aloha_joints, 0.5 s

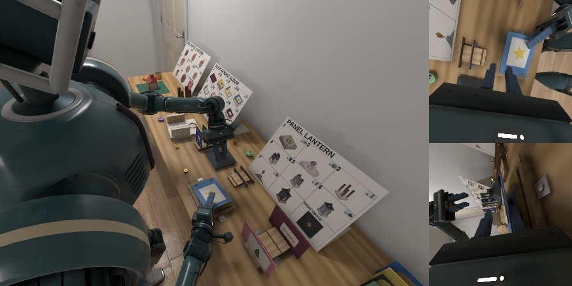R joints 1 28 -55 103 35 -2 -119, 348 50 55, 55 82 -19, 3 -25 -97, 36. L joints 34 45 -39 111 -106 86 -38, 420 161 154, 4 -43 -90, -99 -12 1, 22. Torso joints 473. Base. Camera 164 -336 714, 31 69 -66, 93 -35 7
[0.598, 0.792, -0.676, 1.939, -1.847, 1.501, -0.656, 0.20, 0.013, 0.481, -0.968, 1.793, 0.619, -0.028, -2.071, 0.33, 0.473, 0.000, 0.000, 0.000]

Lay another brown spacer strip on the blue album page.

[0.764, 0.537, -0.773, 1.503, -1.949, 1.482, -0.829, 0.20, 0.038, 0.584, -0.983, 1.840, 0.649, 0.006, -2.028, 0.33, 0.473, 0.000, 0.000, 0.000]
